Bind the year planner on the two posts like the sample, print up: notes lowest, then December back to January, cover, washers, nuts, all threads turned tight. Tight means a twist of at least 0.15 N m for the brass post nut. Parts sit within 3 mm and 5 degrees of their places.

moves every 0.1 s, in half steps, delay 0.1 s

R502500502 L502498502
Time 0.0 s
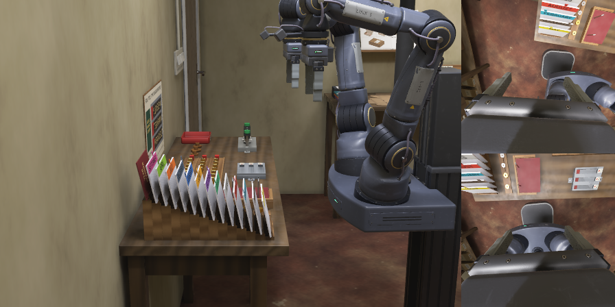C515 R546566694500600500496500600110e595520754 L550562605500600500496500600110e625523615

R502494502 L502492502
R502478502e500482500 L502478502e500482500
R502462500e500464500 L502464502e500464500
R502454500e500454500 L502454502e500454500
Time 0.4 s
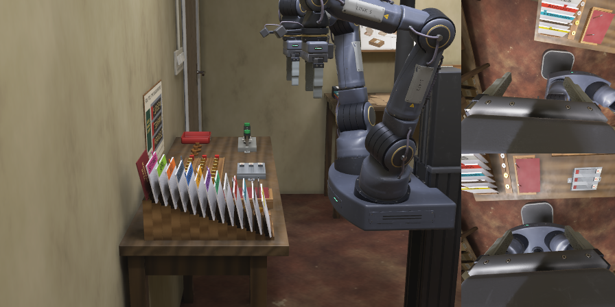C515 R546563694500600500496500600110e595519754 L550558605500600500496500600110e625522615

R502458502e500458500 L502456502e500458500
R500466502e500460502 L502464500e502460502
R502480502e500474502 L502480500e502474502
L502496502
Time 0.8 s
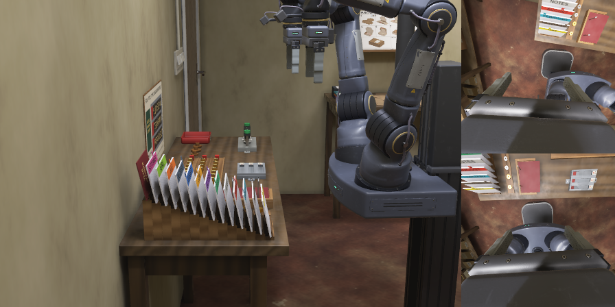C515 R545555694500600500496500600110e595510754 L550550604500600500496500600110e625512615

hold
hold
hold
hold
B502505504
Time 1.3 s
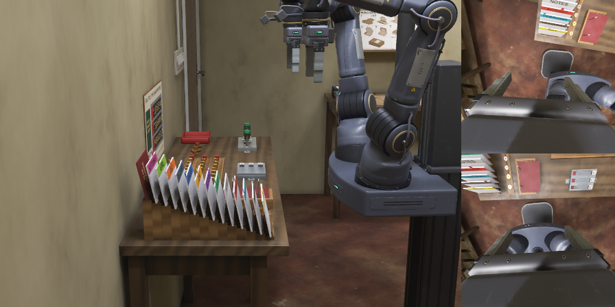C515 R546555694500600500496500600110e595509754 L550550605500600500496500600110e625511615

B506515512
B510527523
B514538532
R499500492 B518547539
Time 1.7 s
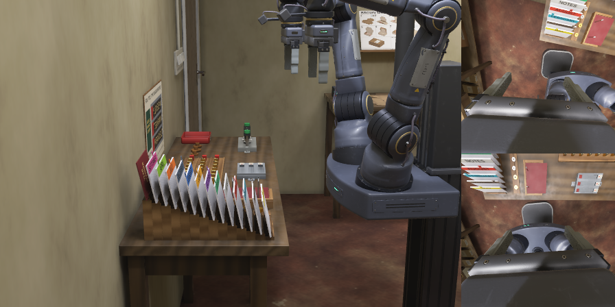C515 R543555683500600500491500600110e591509747 L552550594500600500491500600110e626511609

B520554545
B521558549
B521561551
B520558548
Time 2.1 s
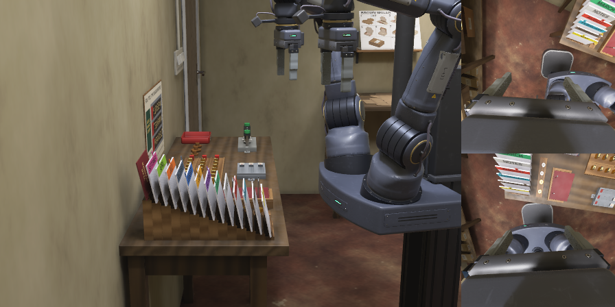C515 R537555648500600500478500597110e576509719 L558550560500600500478500597110e629511587

B519554545
B517548541
B514537532
B511527523
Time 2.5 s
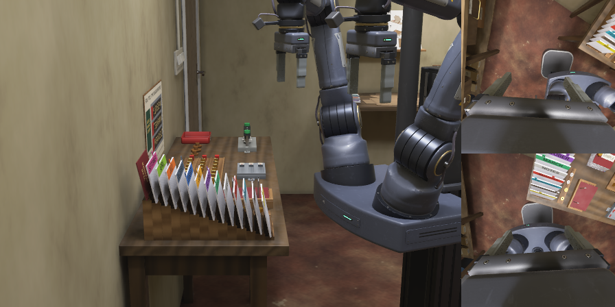C515 R537555614500600500465500594110e566509689 L569551530500600500465500594110e636511566

B505513511
hold
hold
hold
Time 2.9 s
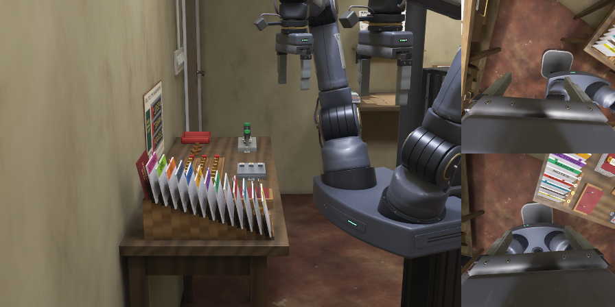C515 R538555607500600500462500593110e564509680 L573550524500600500462500593110e640511559

hold
hold
hold
hold
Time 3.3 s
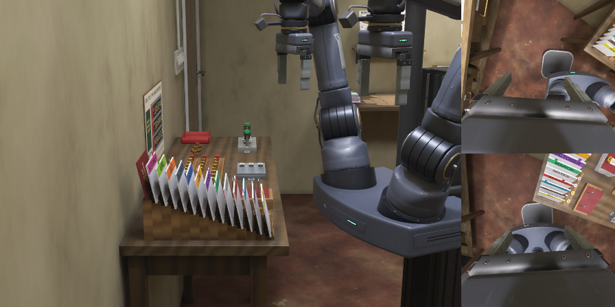C515 R538555606500600500462500593110e564509679 L572550524500600500463500593110e639511559

R464530529490476501460
R426562552482450502460
R409574568478442502460
R411574566476440504500
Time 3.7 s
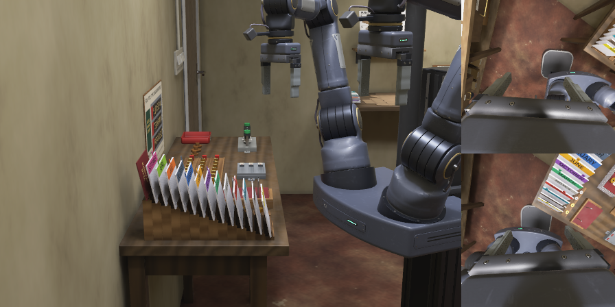C515 R527564613501600492442507581110e564510685 L572550524500600500463500593110e639511559

R413572564478440504500
R415570563478440504460
R413572564478440504460
R415574563478440506460
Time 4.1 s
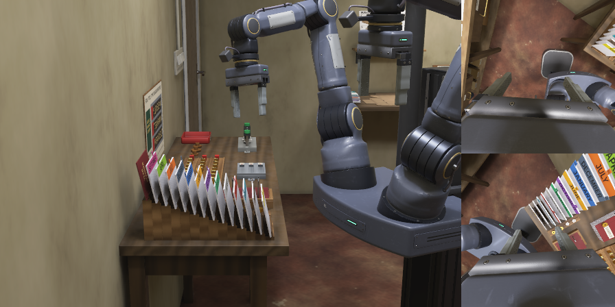C515 R508579627506597476413517547063e565511691 L572550524500600500463500593110e639511559

R421574559478442506460
R432574550480448504472
R460576523488464503500
R486580499494480502500
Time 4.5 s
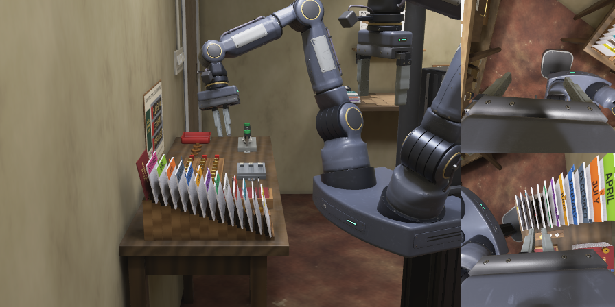C515 R492596638516593466402520508013e553512684 L572550524500600500463500593110e639511559

R506580479
R514574475498498502500
R513546483
R505516494
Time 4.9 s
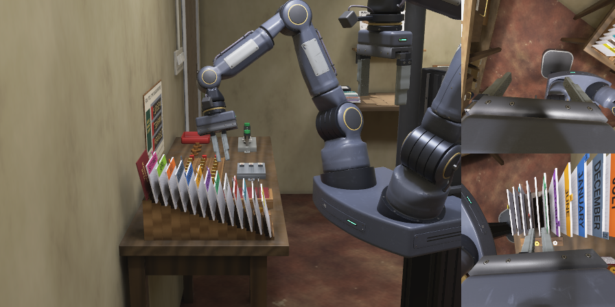C515 R493612634517592465402519501013e544515679 L572550524500600500463500593110e639511559

hold
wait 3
R504496502
hold
hold
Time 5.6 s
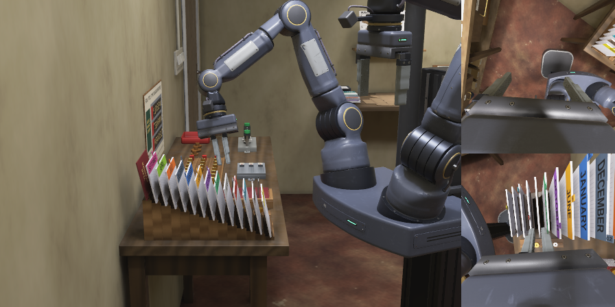C515 R493613634517592465402519502013e544515678 L572550524500600500463500593110e639511559

hold
hold
R501512494
R503528488
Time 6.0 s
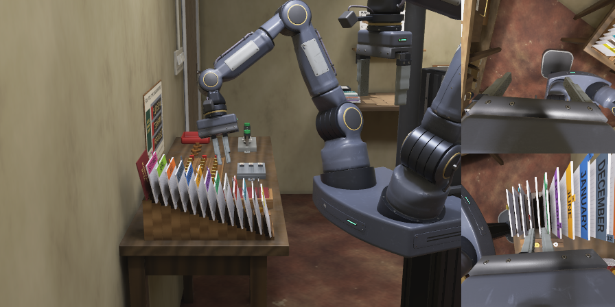C515 R493613634517592465402518502013e544515679 L572550524500600500463500593110e639511559

R505538486
R507540485e482508477
R509536485
R511528489
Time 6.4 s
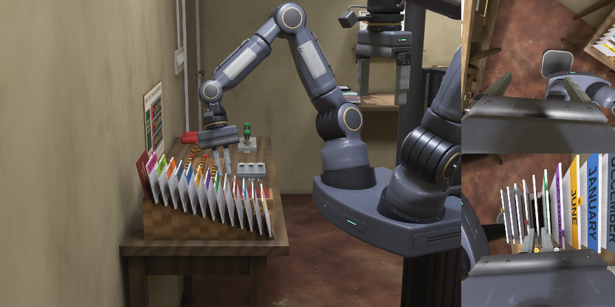C515 R494621630517592465402519501013e540517675 L572550524500600500463500593110e639511559

R508516495
hold
R502500500
hold
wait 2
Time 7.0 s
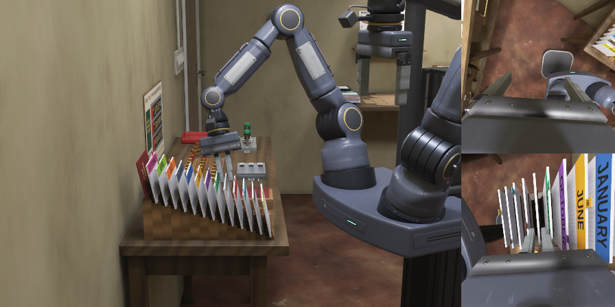C515 R495624629517592465402519502013e538517673 L572550524500600500463500593110e639511559

R502498502500500500487
hold
hold
hold
R499486508496500500500
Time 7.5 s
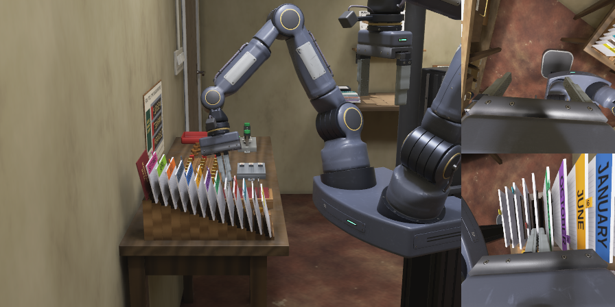C515 R495624629517592465402519502003e538517673 L572550524500600500463500593110e639511559

R494460523490502501500
R490432545480504502500
R485412565466506501500
R484404578456510500500
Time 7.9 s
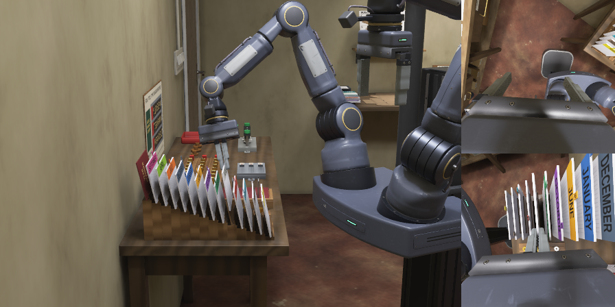C515 R493614635516588455402518501003e542516679 L572550524500600500463500593110e639511559

R487406583454512498500
R498430574459516491500
R513468561466524483500
R524502552472530472500
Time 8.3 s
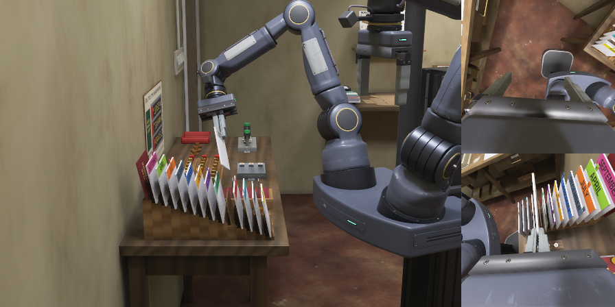C515 R491598652512569429403523506003e550515691 L572550524500600500463500593110e639511559

R532522549475534466500
R536532545477534464500
R536534543479534462500
R534534545479534462500
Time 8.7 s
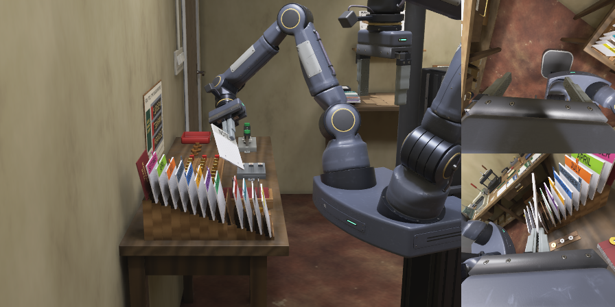C515 R498603662507552415416549523003e547517694 L572550524500600500463500593110e639511559

R534534545479534464500
R534534547479534464500
R534534547479534462500
R534534545479534464500e458536524
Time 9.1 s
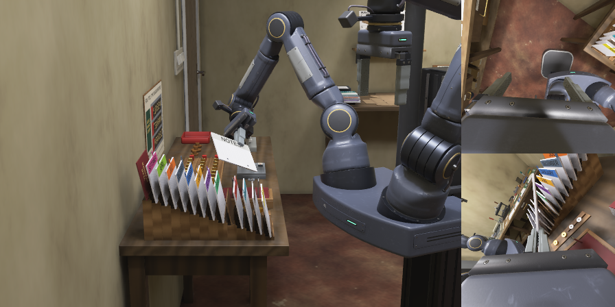C515 R505610672496537407440574532003e540522698 L572550524500600500463500593110e639511559

R534534547479536464500
R532534547479534464500
R530534550479534464500
R530536548481534463500
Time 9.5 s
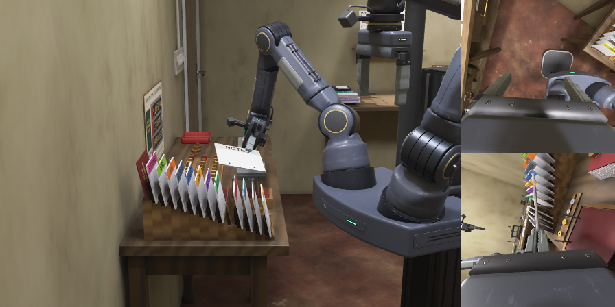C515 R511618683480525405472591530003e532531704 L572550524500600500463500593110e639511559

R530536544481530465500
R523532532486524475500e494542545
R514530521491514485500e501532538
R507522509496506494500
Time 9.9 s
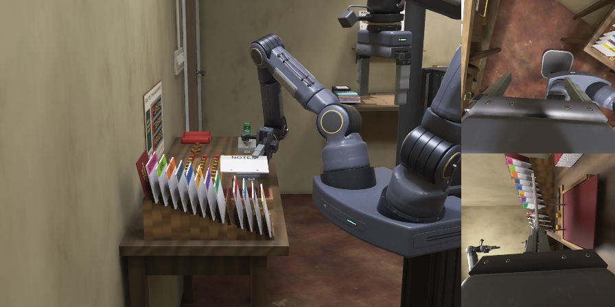C515 R516625691465520408498598522003e528541714 L572550524500600500463500593110e639511559

hold
hold
R502498498
hold
hold
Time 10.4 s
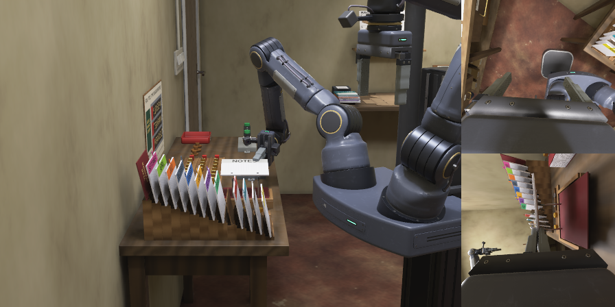C515 R517627692465519408500598520003e527544717 L572550524500600500463500593110e639511559

R504502500
R506506499500500498500
R504508500
R502508500
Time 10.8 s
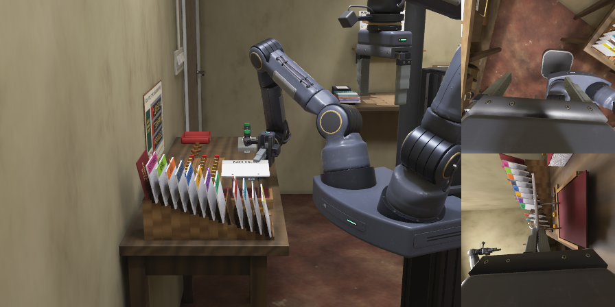C515 R517628692465519408501598520003e527545717 L572550524500600500463500593110e639511559

R502512500
R502516498
R502518498
R502516500
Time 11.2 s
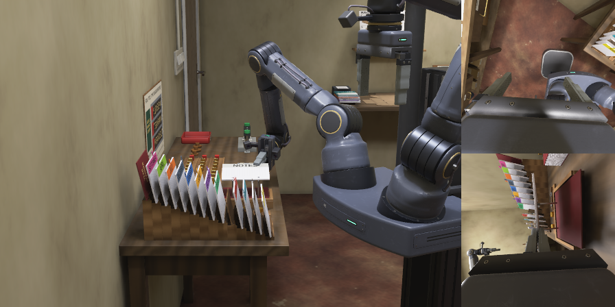C515 R517632692465519408501598520003e526548718 L572550524500600500463500593110e639511559

R502510500
hold
hold
hold
R502522500
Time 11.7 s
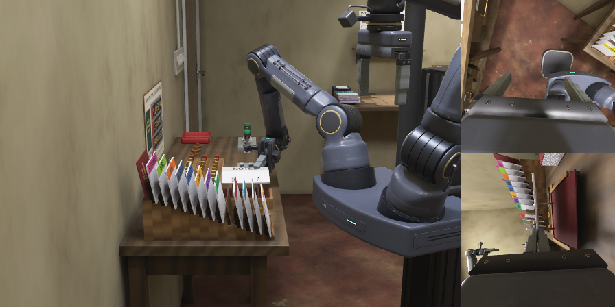C515 R517634692465519408501598520003e525550719 L572550524500600500463500593110e639511559

R502546500
R502556500
R502552498502502500510
R502532498
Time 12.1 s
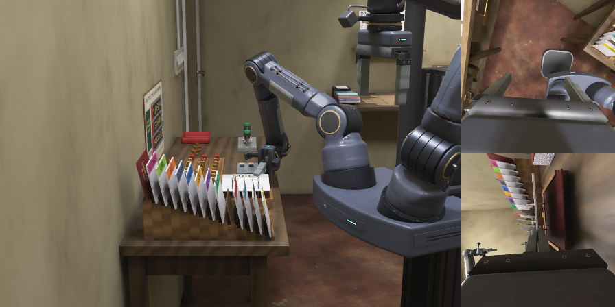C515 R517642692465519408501598520003e523558722 L572550524500600500463500593110e639511559

hold
R502500500
hold
hold
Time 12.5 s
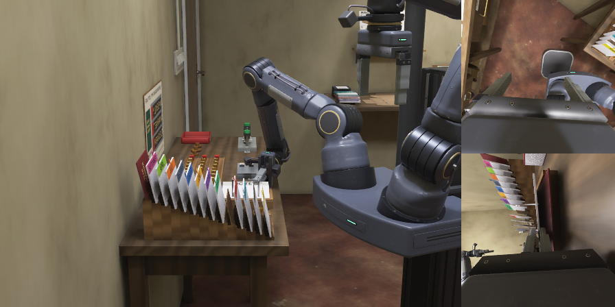C515 R517646691464520409501598521013e522561723 L572550524500600500463500593110e639511559

R500496504
R502492528
R502488552
R501484562500498502500e528492524
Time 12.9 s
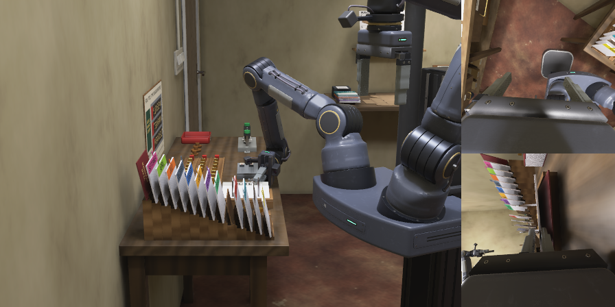C515 R517645694464520409501598521013e522561724 L572550524500600500463500593110e639511559

R498480550502496504500e536484525
R485472517509486509500e528462504
R470462480515476515500
R457454447522468520500
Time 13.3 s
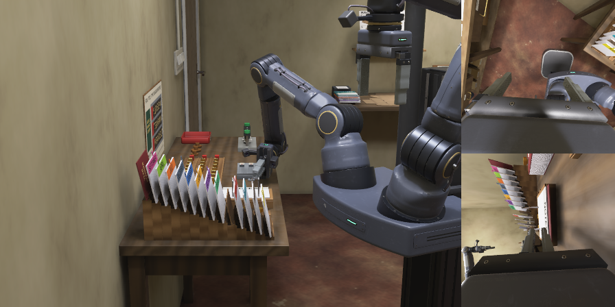C515 R516641704468521408497597524013e528557727 L572550524500600500463500593110e639511559

R450450428526462526500
R447448422526460526500
R449448424526460526500
R450450426526462526500
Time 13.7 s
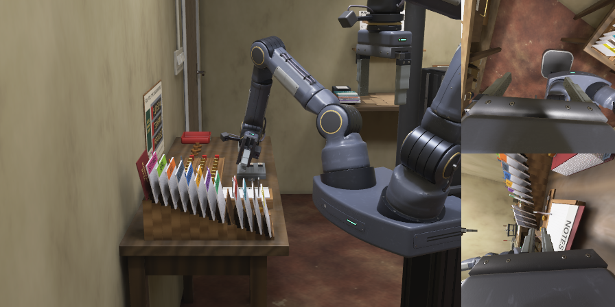C515 R505631690488534407472589536013e528541714 L572550524500600500463500593110e639511559

R446450426526460528500
R446452426526460528500
R446454426528460528500
R446458430528462526500
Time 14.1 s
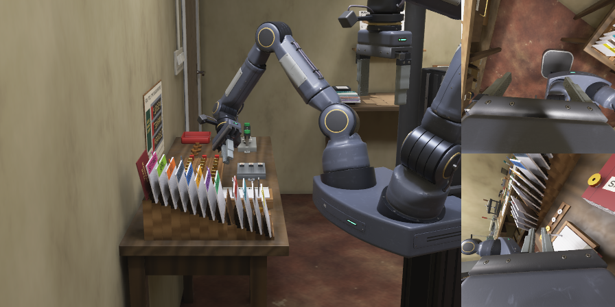C515 R494621674507552415444573540013e532529701 L572550524500600500463500593110e639511559

R444460430526462526500
R444460430526462526500
R442458427526460528500
R442460429526460526500
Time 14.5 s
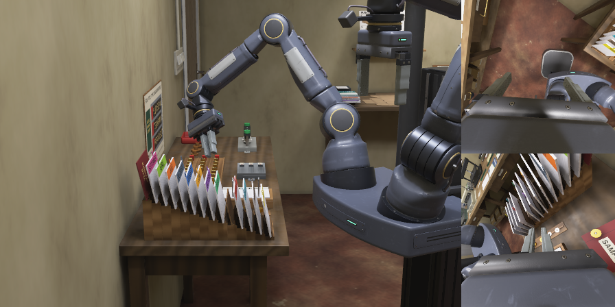C515 R481612659517571431421551533013e533524692 L572550524500600500463500593110e639511559

R442460431526460526500
R442460433526462526500
R446466436524464526500e475508440
R459486441520470520500
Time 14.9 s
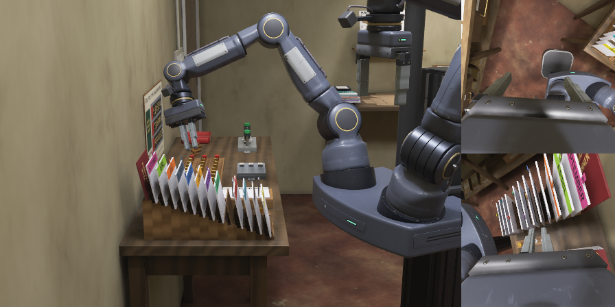C515 R468604644520586453406530515013e529524682 L572550524500600500463500593110e639511559

R478514452513482513500
R495542464507492507500
R508556475
R513552483
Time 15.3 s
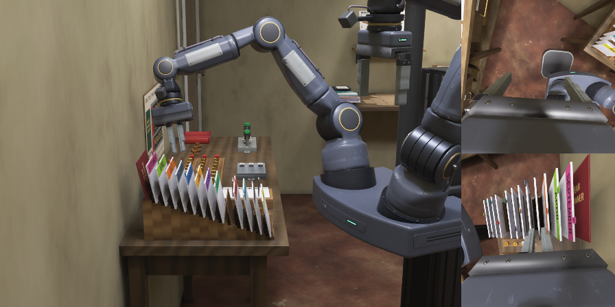C515 R462606633516592466402518502013e524527672 L572550524500600500463500593110e639511559

R511538487
R509522491
hold
hold
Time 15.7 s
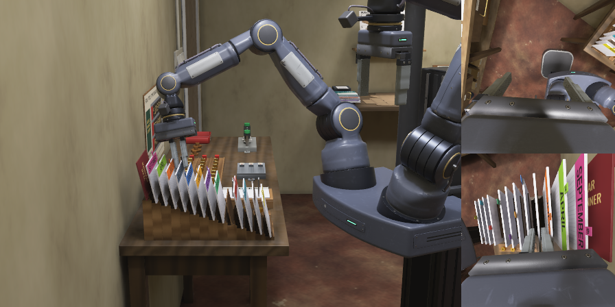C515 R464615630516592466402518502013e523528671 L572550524500600500463500593110e639511559

hold
R500498502500498500487
hold
R502498502500500500500
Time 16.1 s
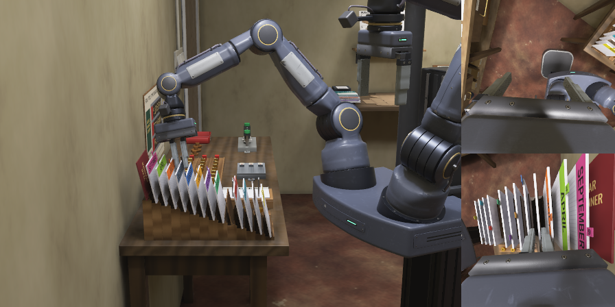C515 R464615630516592466402518502013e523528671 L572550524500600500463500593110e639511559

hold
hold
hold
R500494502498500500500
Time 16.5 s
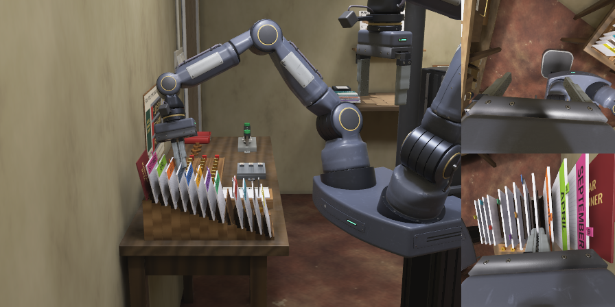C515 R464615630516592466402518502003e523528671 L572550524500600500463500593110e639511559

R497474516494502501500
R493446533486502501500
R489422555472504500500
R486408571460508499500
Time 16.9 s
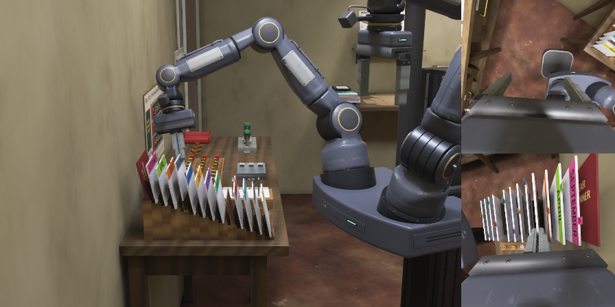C515 R463607634516590459402518501003e524527675 L572550524500600500463500593110e639511559

R489404581454512498500
R499414580453514496500
R522452570461520487500
R545494558468528477500
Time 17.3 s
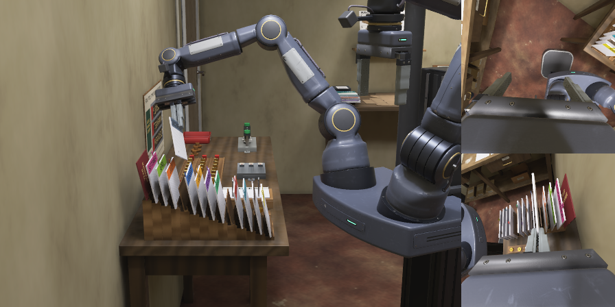C515 R461589651512571431402521505003e529526689 L572550524500600500463500593110e639511559

R562524549473532468500
R570540546477534464500
R572546544479534464500
R574548544479536462500
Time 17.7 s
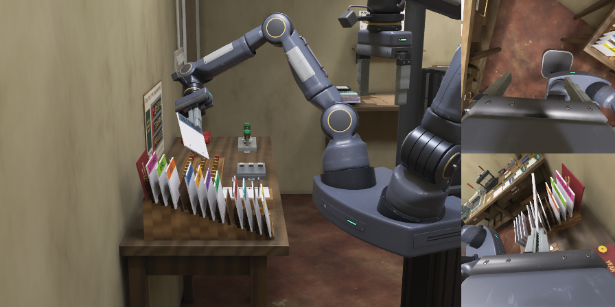C515 R474595661508554416414546521003e536524697 L572550524500600500463500593110e639511559

R572544544481534461500e511500517
R572546546479534462500e504506518
R570546546479534464500
R568546546479534464500
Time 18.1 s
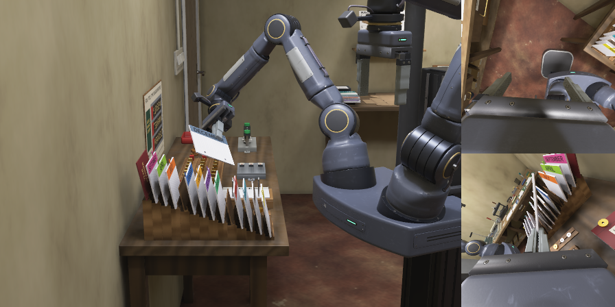C515 R489605671497539408438571532003e539524702 L572550524500600500463500593110e639511559

R568546544479532464500
R568546546479532464500
R570548548479534464500
R568546548479534464500
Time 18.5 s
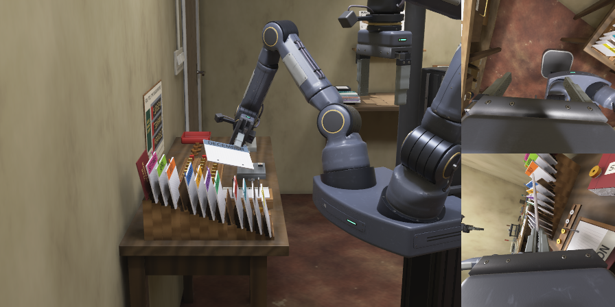C515 R504615682482526405468590531003e537529708 L572550524500600500463500593110e639511559

R562544543481532465500
R555544537483528469500
R538540525488518481500
R519532514495508490500
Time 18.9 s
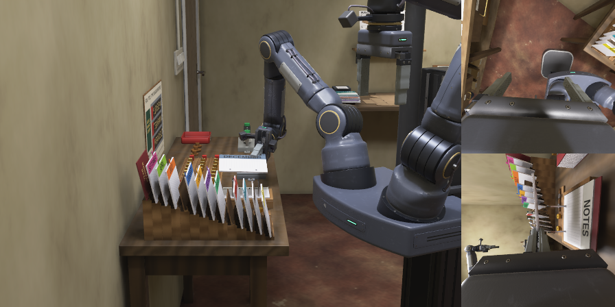C515 R516625690466520408497598522003e535538718 L572550524500600500463500593110e639511559

R508518505
hold
R502498498500500500500
hold
R500498500
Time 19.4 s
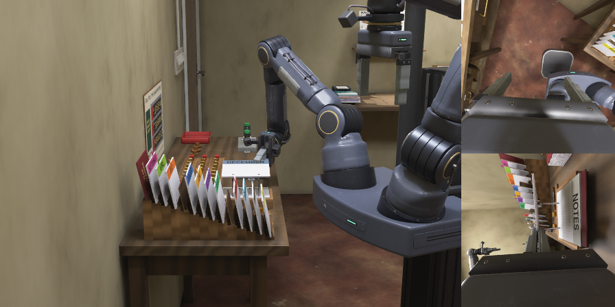C515 R517628692465520409500598521003e534543721 L572550524500600500463500593110e639511559

R500502500
R502506500
R502512500
R502516500
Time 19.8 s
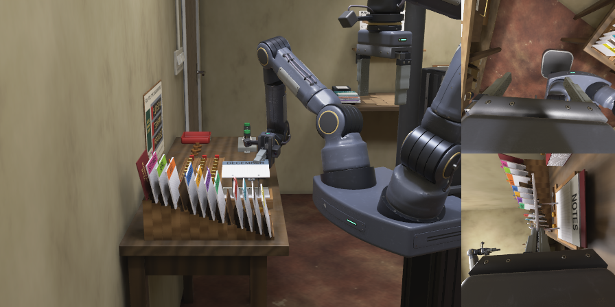C515 R517629692465520408500598521003e533543722 L572550524500600500463500593110e639511559

R502518500
R502518500
hold
hold
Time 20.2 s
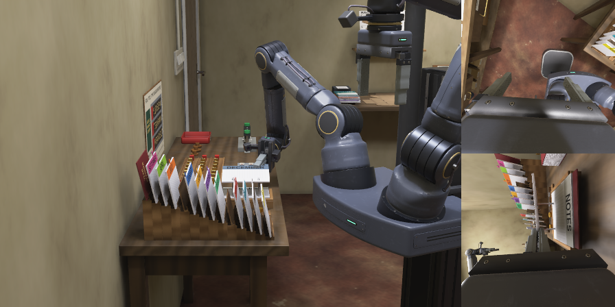C515 R517633692465519408500598521003e532547723 L572550524500600500463500593110e639511559

hold
R502522498
R502544498
R500552500e477552516
